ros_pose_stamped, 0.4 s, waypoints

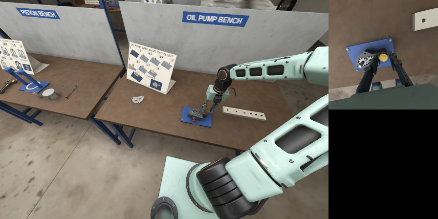R 457 -36 88, 0 0 -100, 6 -100 0, 36. Base. Camera -9 151 672, 56 13 -82, 22 -98 0
pose: {position: {x: 0.4571, y: -0.0365, z: 0.0879}, orientation: {x: 1.000, y: 0.030, z: -0.001, w: 0.001}}
gripper: {position: 0.0362}
base: {forward: 0.0000, left: 0.0000, turn_left: 0.000}

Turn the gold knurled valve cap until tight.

pose: {position: {x: 0.4568, y: -0.0365, z: 0.0878}, orientation: {x: 0.989, y: 0.147, z: -0.001, w: 0.002}}
gripper: {position: 0.0014}
base: {forward: -0.0002, left: 0.0003, turn_left: 0.000}
